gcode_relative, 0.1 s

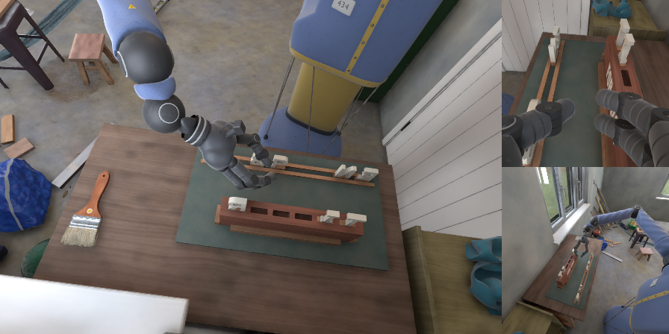R 723 -37 172, -25 76 -60, 94 33 2, 22, tips 0 -23 177, 15 21 178, -15 22 178. Base. Camera 1011 17 736, -44 -14 -89, -45 89 8

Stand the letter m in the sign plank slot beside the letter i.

G91 G1 X-5.5 Y-25.5 Z-8.9 A-0.2 B0.1 C0.1 S21.9
